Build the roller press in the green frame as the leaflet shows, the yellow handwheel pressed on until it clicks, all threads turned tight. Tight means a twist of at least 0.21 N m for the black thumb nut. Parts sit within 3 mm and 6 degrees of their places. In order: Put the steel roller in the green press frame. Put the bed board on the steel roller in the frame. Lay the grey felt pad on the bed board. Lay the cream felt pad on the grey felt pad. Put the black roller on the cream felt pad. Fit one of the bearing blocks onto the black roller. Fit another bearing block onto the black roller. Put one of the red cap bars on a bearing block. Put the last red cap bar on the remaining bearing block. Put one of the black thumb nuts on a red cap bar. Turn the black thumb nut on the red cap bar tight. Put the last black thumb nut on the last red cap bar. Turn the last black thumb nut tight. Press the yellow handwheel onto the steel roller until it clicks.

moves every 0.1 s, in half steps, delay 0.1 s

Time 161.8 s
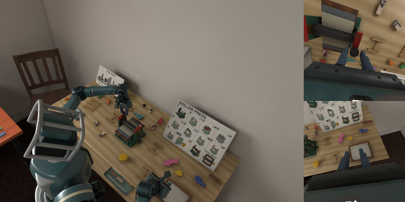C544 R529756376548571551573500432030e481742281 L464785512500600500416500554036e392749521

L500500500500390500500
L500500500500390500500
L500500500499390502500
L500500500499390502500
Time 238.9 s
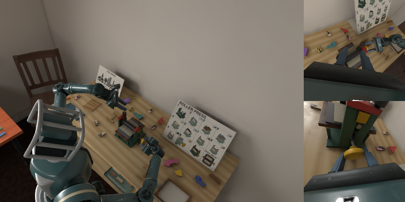C544 R499811476459552575558451565053e500773363 L469755499570571507510500400038e364742520

R494500504
R492500505
R491500507
R491500507
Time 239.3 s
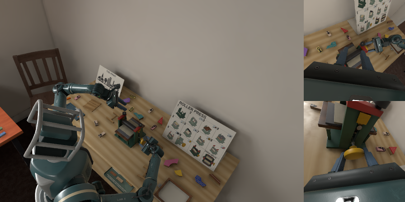C544 R498811477459552575558451565053e500773364 L469755499570571507510500400038e364742520

R488500510
R500500500500500500500
hold
hold
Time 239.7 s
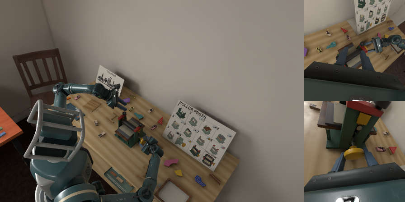C544 R498811477460552576558451565053e500773364 L469755498570571507510500400038e364742520

hold
R497500501
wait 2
R495500502
R494500504
hold
R493500506
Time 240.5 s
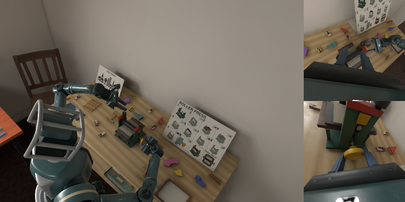C544 R498811477460552576558451565053e500773364 L469755498570571507510500400038e364742520

hold
R492500503
hold
R492498505
R493498508
R493500508
R493502506
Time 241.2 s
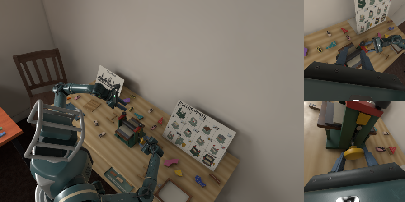C544 R498811477460552575558451565053e500773364 L469755498570571507510500400038e364742520

hold
R492502505
hold
R490504503
hold
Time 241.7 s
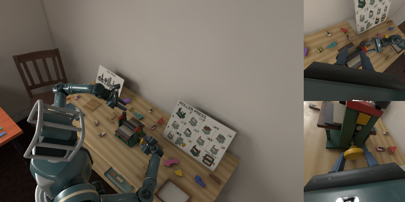C544 R498811477460552576558451564053e500773364 L469755498570571507510500400038e364742520

R490502503
R490498503
hold
R492496505
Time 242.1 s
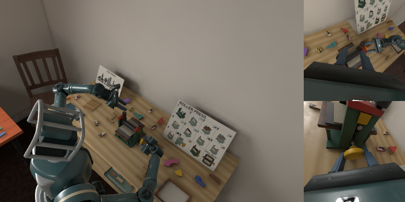C544 R498811477461552576558451564053e500773363 L469755499570571507510500400038e364742520

R493494506
R493492508
R495492509
R495494509
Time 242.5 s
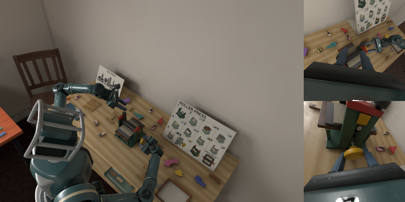C544 R498811477460553575558451565053e500773364 L469755498570571507510500400038e364742520

R495494509
R496496511
R496500509
R495502509
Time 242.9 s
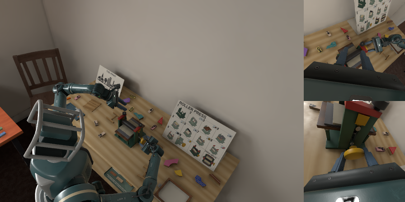C544 R499811477460552575558451565053e500773365 L469755498570571507510500400038e364742520

R493504508
R493506506
R492510505
R492510503
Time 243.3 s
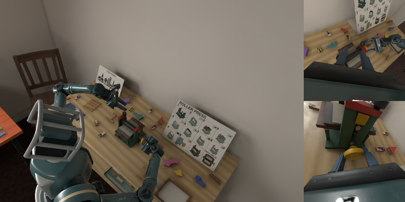C544 R499811478460552576558451565053e500773365 L469755498570571507510500400038e364742520

R496502500
R500500500
R499500502
R497500503
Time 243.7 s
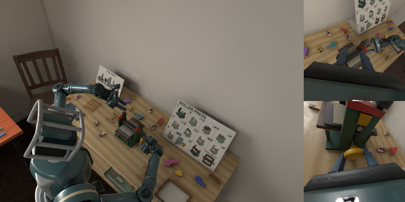C544 R497812478460552576558451565053e500774365 L469755499570571507510500400038e364742520

R494500504
R494500504
R494500504
R494500504
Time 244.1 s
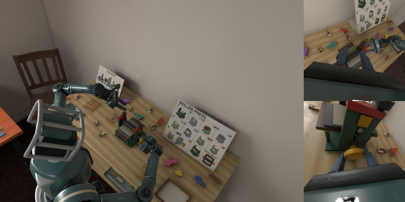C544 R497812479460552576558451565053e500774365 L469755499570571507510500400038e364742520

R493500506
R493500506
R493500506
R491498507
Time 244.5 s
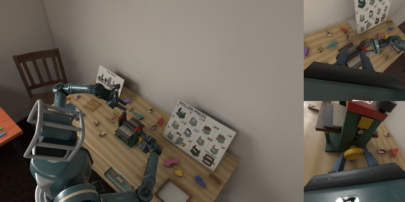C544 R496812480460552575558451565053e499773366 L469755498570571507510500400038e364742520

hold
hold
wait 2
R491500507500498500500
R500500500500500500500
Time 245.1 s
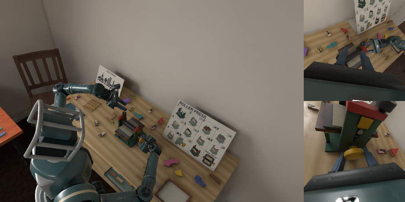C544 R496812480461552575558451565053e500773366 L469755498570571507510500400038e364742520

hold
hold
hold
hold
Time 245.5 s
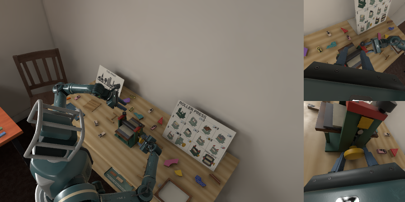C544 R496812480461553575558451565053e500773366 L469755499570571507510500400038e364742520

hold
R496500505
R493500508
R488500510
R484500513
R481500516
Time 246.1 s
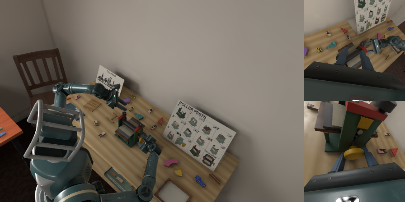C544 R496812480461553575558451565053e500773366 L469755498570571507510500400038e365742520

R476500519
R472500522
R472500523
hold
hold
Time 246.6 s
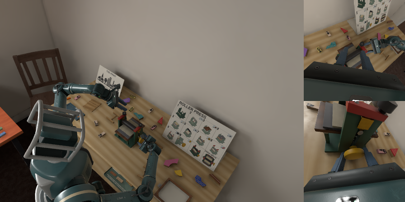C544 R496812480462553575558451565054e500772367 L470755498570571507510501400038e365742520

R478500519
R482500514
R490500509
R497500503
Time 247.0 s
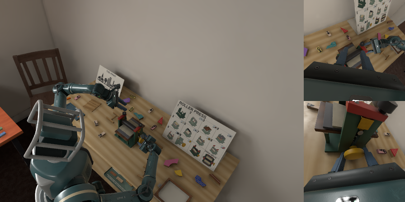C544 R496812480461553575558451565054e500772366 L469755498570571507510500400038e364742520

R503500499
R507500494
hold
hold
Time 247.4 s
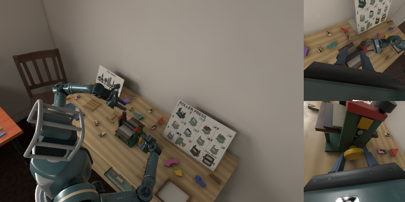C544 R496812480460553575558451565054e500773366 L469755499570571507510500400038e364742520

hold
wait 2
R503502499
R500502500500500500523
hold
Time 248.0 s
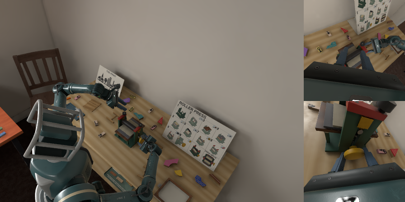C544 R496812480460553575558451565054e500773366 L469755499570571507510500400038e364742520

R499500502
hold
R500498500
R503494493
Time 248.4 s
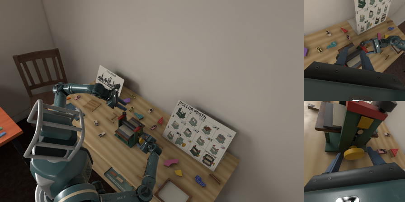C544 R496812480460553575558451565076e499773366 L469755499570571507510500400038e364742520

R508490486
R514484475
R518476469
R515462472
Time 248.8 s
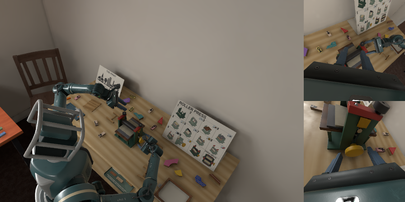C544 R498809476461553575558451565076e501772363 L469755499570571507510500400038e364742520

R509450476
R505440476
R504434474
R502430467
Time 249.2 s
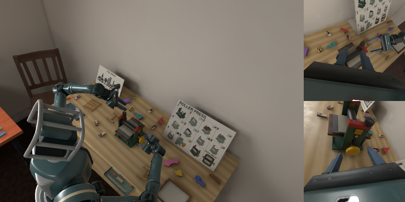C544 R500797470461553575558451565076e505767356 L469755499570571507510500400038e364742520

R498430461
R497430458
R496432460
R497438464e508462467
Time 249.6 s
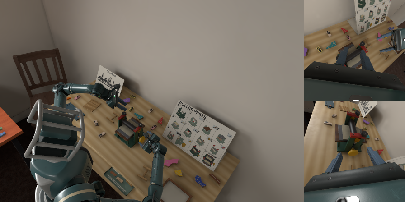C544 R500782461461553576558450565076e508759347 L469755499570571507510500400038e364742520

R499446470
R500464478
R500480489
R500490496
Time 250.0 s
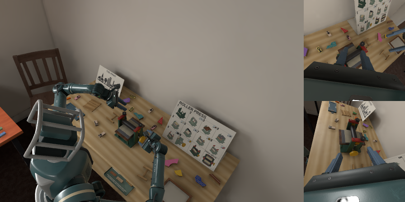C544 R499772455461553575558450565076e509753341 L469755499570571507510500400038e364742520

R499496497
hold
hold
hold
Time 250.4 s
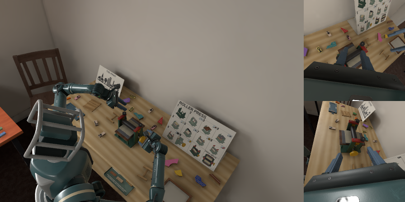C544 R499771455461553575558450565076e509752340 L469755499570571507510500400038e364742520

hold
hold
hold
hold
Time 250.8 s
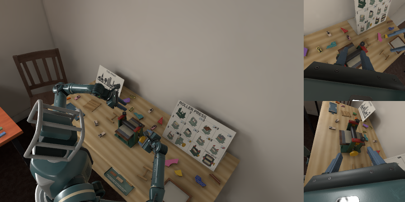C544 R499771455461553575558450565076e509752340 L469755499570571507510500400038e364742520

hold
hold
hold
hold
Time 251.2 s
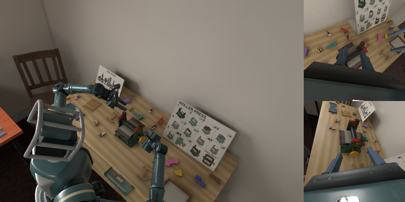C544 R499771455461553575558450565076e509752340 L469755499570571507510500400038e364742520

done
